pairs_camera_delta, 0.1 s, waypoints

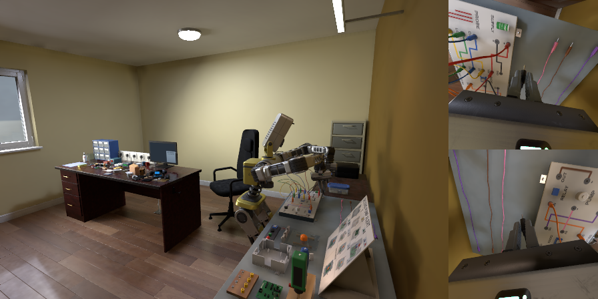R 619 257 1434, 17 98 9, -98 16 14, 11. L 748 217 1650, -3 100 4, 87 5 -49, 11. Base. Camera 671, -2 -99 -17

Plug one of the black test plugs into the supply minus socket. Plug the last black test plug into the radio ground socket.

R: position x=+10 y=-7 z=+100 rotation rx=+26.8 ry=-8.6 rz=+2.6 grip=-11 | L: position x=-60 y=+14 z=+43 rotation rx=-21.0 ry=-1.7 rz=+12.5 grip=-11 | base forward=+0 left=+0 turn_left=+0.0
